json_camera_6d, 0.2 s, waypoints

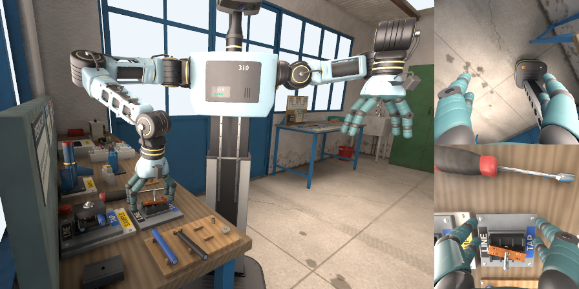R -189 155 616, -13 93 33, 81 -9 58, 91, tips 19 -54 131, 19 54 131, -19 53 131, -19 -54 131. L 399 -35 542, -3 97 22, -100 -4 4, 112, tips 19 66 131, 19 -66 131, -19 -66 131, -19 66 131. Base. Camera 327, 3 -97 -22
{"right": {"position": [-0.189, 0.155, 0.616], "rotation": [-0.573, -0.344, 0.744, 0.809, -0.091, 0.581], "gripper": 0.091, "thumb": [0.019, -0.054, 0.131], "index": [0.019, 0.054, 0.131], "middle": [-0.019, 0.053, 0.131], "ring": [-0.019, -0.054, 0.131]}, "left": {"position": [0.399, -0.035, 0.542], "rotation": [-0.051, 0.222, -0.974, -0.998, -0.041, 0.043], "gripper": 0.112, "thumb": [0.019, 0.066, 0.131], "index": [0.019, -0.066, 0.131], "middle": [-0.019, -0.066, 0.131], "ring": [-0.019, 0.066, 0.131]}, "base": [0.000, 0.000, 0.000]}

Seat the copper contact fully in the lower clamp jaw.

{"right": {"position": [-0.173, 0.152, 0.590], "rotation": [-0.450, -0.164, 0.878, 0.893, -0.057, 0.447], "gripper": 0.078, "thumb": [0.019, -0.048, 0.131], "index": [0.019, 0.049, 0.131], "middle": [-0.019, 0.047, 0.131], "ring": [-0.019, -0.047, 0.131]}, "left": {"position": [0.399, -0.035, 0.543], "rotation": [-0.051, 0.221, -0.974, -0.998, -0.040, 0.043], "gripper": 0.112, "thumb": [0.019, 0.066, 0.131], "index": [0.019, -0.066, 0.131], "middle": [-0.019, -0.066, 0.131], "ring": [-0.019, 0.066, 0.131]}, "base": [0.000, 0.000, 0.000]}
